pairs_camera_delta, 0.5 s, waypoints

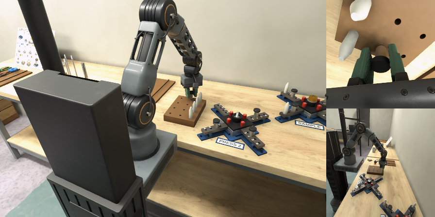R 141 -74 1094, 4 84 53, -97 17 -19, 27. Base. Camera 1465, -5 -84 -54

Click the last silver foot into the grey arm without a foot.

position x=+39 y=-46 z=-69 rotation rx=+0.1 ry=+0.0 rz=-0.1 grip=-8 | base forward=+0 left=+0 turn_left=+0.0
